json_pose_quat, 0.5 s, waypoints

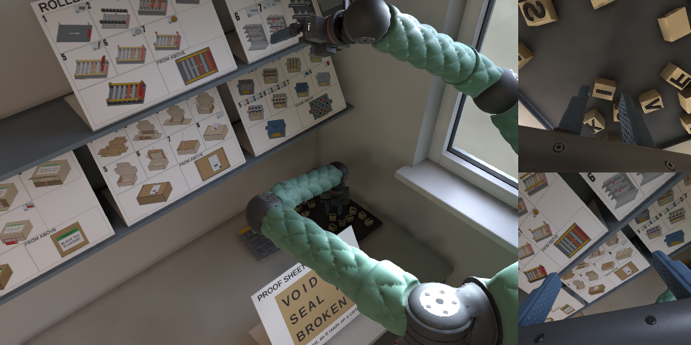R 589 439 945, 69 52 -51, 29 -84 -46, 110. L 866 226 50, 0 0 -100, -22 -98 0, 36. Base. Camera -372 643 1442, 74 -8 -67, -15 -99 -5
{"right": {"position": [0.589, 0.439, 0.945], "rotation": [0.282, -0.868, -0.034, -0.408], "gripper": 0.110}, "left": {"position": [0.866, 0.226, 0.050], "rotation": [0.002, -0.994, 0.109, 0.002], "gripper": 0.036}, "base": [0.000, 0.000, 0.000]}

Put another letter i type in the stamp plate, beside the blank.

{"right": {"position": [0.590, 0.440, 0.945]}, "left": {"position": [0.867, 0.226, 0.027], "rotation": [0.003, -0.994, 0.111, -0.001], "gripper": 0.000}, "base": [0.000, 0.000, 0.001]}
